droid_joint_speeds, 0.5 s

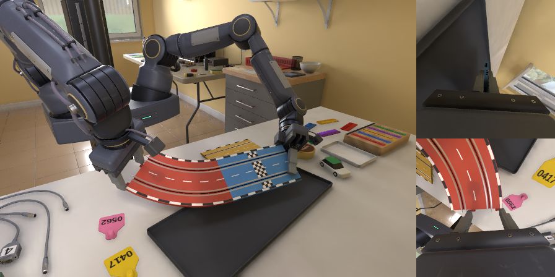R joints 2 57 8 68 -12 78 -19, 522 -133 898, -37 22 -91, 45 -81 -38, 62. L joints 28 67 8 64 59 44 -18, 688 222 837, 56 -70 -44, 52 -11 85, 8. Torso joints 531. Camera 995 -274 1202, -72 54 -44, 61 80 -1

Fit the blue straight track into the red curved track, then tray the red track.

[0.01, 0.01, -0.01, 0.09, -0.01, -0.10, 0.00, 0.51, 0.00, 0.00, 0.00, 0.00, 0.00, 0.00, -0.01, 0.46, 0.000]
